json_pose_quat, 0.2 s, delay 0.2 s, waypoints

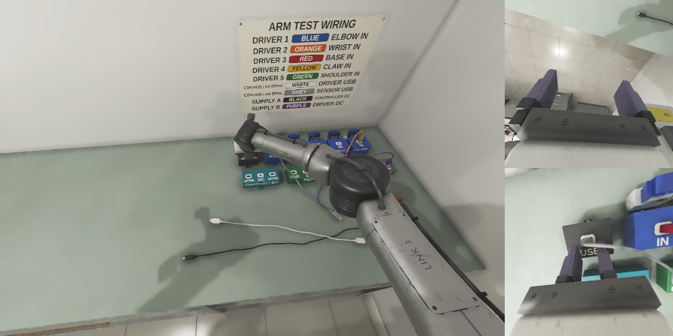R 758 -86 907, 47 -3 -88, -7 -100 0, 27. L 311 365 1218, 0 0 -100, 0 -100 0, 94. Base. Head -10 52. Camera 234 -13 1472, 61 -11 -79, -17 -98 0
{"right": {"position": [0.758, -0.086, 0.907], "rotation": [0.007, 0.969, -0.034, 0.243], "gripper": 0.027}, "left": {"position": [0.311, 0.365, 1.218], "rotation": [0.000, 1.000, 0.000, 0.000], "gripper": 0.094}, "base": [0.000, 0.000, 0.000], "head": [-0.174, 0.906]}

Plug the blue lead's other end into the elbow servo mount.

{"right": {"position": [0.737, -0.092, 0.935], "rotation": [0.009, 0.969, -0.033, 0.243]}, "left": {"position": [0.310, 0.365, 1.219]}, "base": [0.001, 0.000, -0.001], "head": [-0.161, 0.907]}
